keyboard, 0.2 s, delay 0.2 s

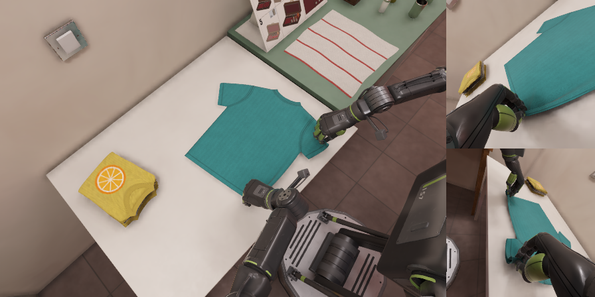R 323 893 436, 0 100 -2, -99 0 -13, 0, tips 16 45 121, 21 58 125, 4 57 124, -12 53 122, -28 56 109. L 75 913 243, 1 100 0, 80 -1 -60, 0, tips 15 -49 121, 22 -57 126, 3 -54 125, -12 -49 122, -27 -51 109. Base. Camera 942, -4 91 42, 100 4 0

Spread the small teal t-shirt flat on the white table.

R> a5 r9 w3 k2 e4 L> a1 r3 w1 k1 l1
